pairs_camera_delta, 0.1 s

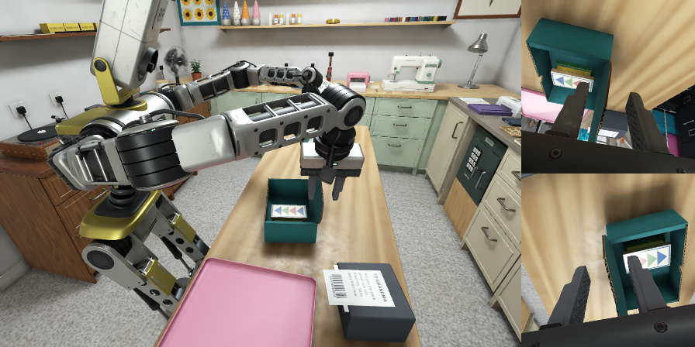R 137 43 562, 4 73 69, -100 -2 8, 40. L 161 -102 838, -2 100 -3, 100 2 -8, 40. Base. Camera 514, -2 -86 -51

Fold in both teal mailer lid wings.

R: position x=+1 y=+14 z=+14 | L: position x=+0 y=+24 z=-1 | base forward=+0 left=+0 turn_left=+0.0
